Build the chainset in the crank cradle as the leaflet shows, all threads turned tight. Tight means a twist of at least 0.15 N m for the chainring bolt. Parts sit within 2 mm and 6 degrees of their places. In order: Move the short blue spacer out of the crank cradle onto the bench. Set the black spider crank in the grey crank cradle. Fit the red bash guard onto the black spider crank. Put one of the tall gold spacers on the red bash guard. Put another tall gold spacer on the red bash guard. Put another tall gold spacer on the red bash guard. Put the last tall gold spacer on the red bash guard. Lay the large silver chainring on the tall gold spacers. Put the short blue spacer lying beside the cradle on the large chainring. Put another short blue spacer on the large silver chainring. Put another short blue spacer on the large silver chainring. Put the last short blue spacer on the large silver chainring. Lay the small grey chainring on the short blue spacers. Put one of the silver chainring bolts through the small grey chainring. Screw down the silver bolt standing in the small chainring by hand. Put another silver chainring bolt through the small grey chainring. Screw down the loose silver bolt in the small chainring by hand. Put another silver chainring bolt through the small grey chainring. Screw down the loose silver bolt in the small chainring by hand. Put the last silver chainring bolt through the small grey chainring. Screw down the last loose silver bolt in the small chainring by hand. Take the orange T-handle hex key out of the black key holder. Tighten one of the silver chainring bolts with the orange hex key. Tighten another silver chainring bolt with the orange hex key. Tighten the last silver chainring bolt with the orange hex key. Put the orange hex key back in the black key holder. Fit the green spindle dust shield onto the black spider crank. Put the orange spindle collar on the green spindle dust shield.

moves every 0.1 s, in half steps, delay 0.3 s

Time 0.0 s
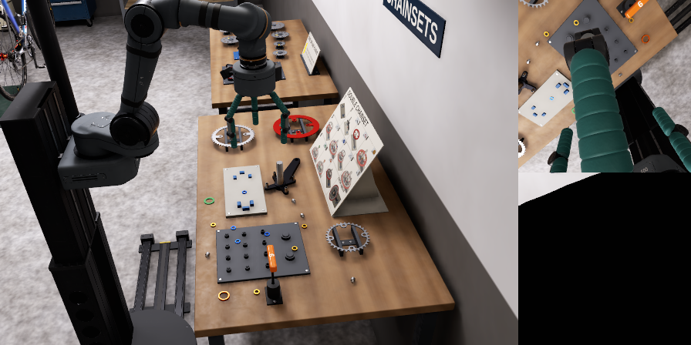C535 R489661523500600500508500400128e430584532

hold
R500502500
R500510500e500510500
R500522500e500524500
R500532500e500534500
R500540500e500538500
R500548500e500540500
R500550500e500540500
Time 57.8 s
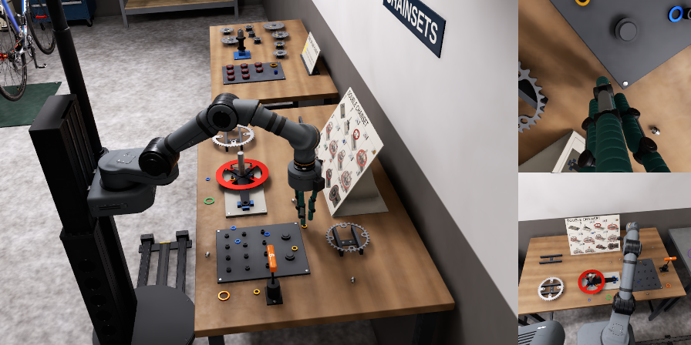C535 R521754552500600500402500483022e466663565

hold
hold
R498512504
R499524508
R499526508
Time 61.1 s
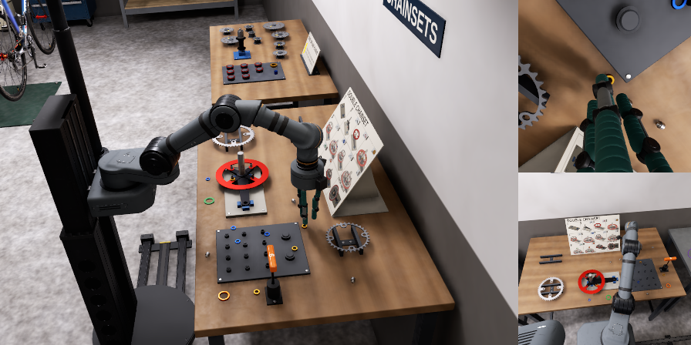C535 R523755555500600500401500486029e468665567

R500516500
R500516500
R500514500
R500512500
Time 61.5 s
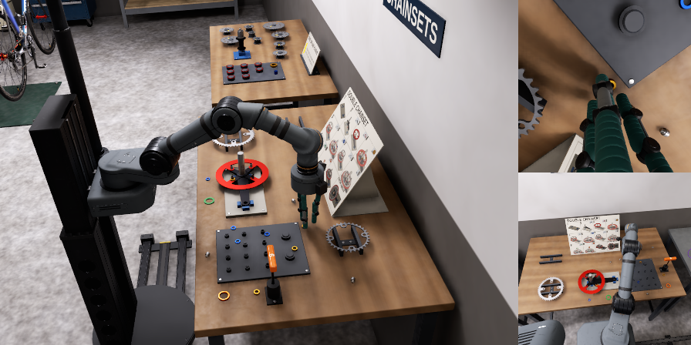C535 R523760555500600500401500486029e469667566

R500508500
hold
hold
R500500500500500500488
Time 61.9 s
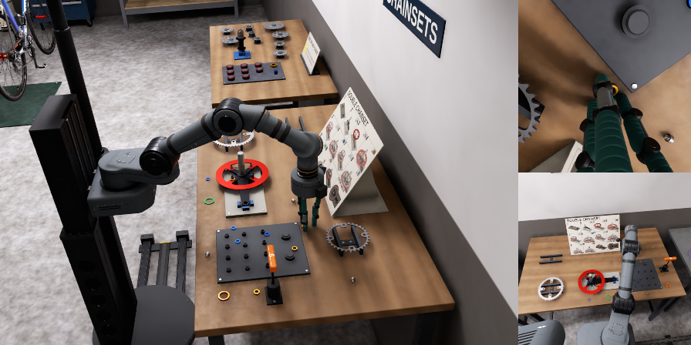C535 R523763555500600500401500486029e469667566

R500498500
hold
hold
hold
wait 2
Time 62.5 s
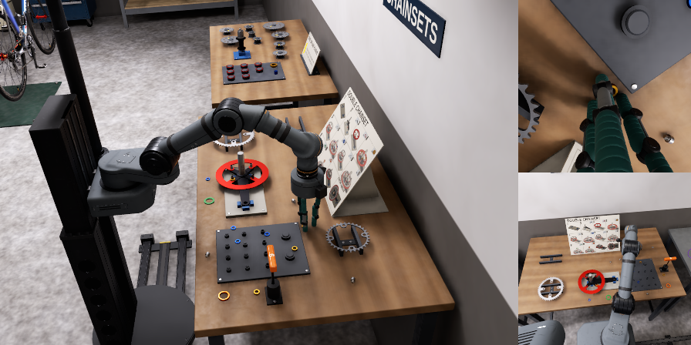C535 R523763555500600500401500486025e469667566

hold
R500482500
R497466505500500500506
R481464527e478468511
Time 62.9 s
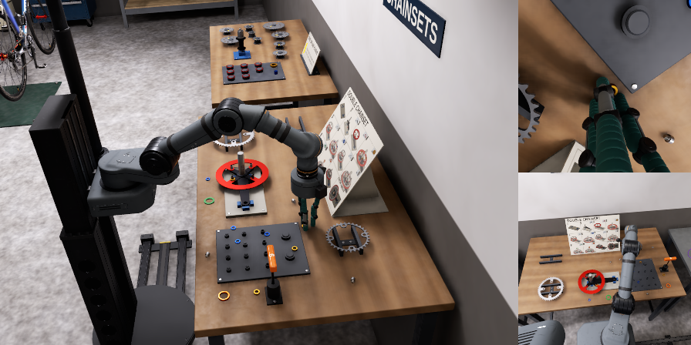C535 R523762555500600500401500486021e469667566

R463470553e466454524
R447474577
R439478595
R434482601
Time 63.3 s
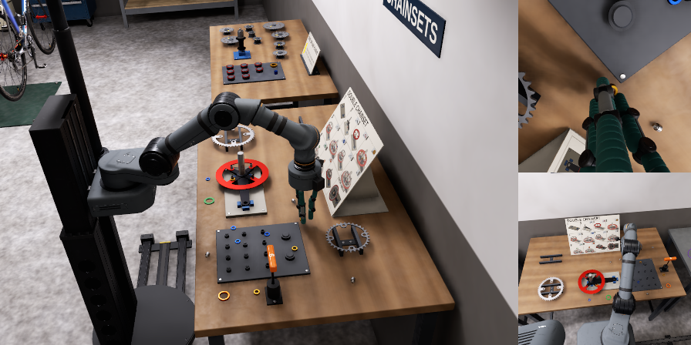C535 R518755562501600500401501486021e464660569

R433482600
R433480597
R433480600
R434482601
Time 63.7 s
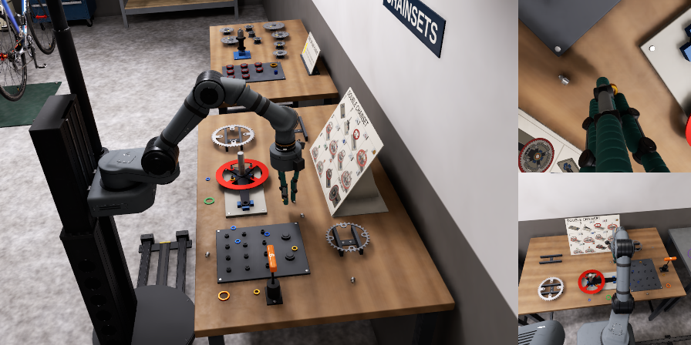C535 R504750584501600500401501486021e452648581

R436482597
R441484588
R447486577
R463492555
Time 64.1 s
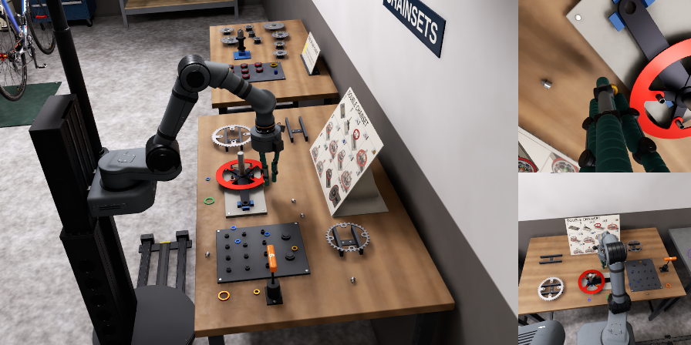C535 R491746604501600500401501486021e441641592

R479498534
R492502515
hold
hold
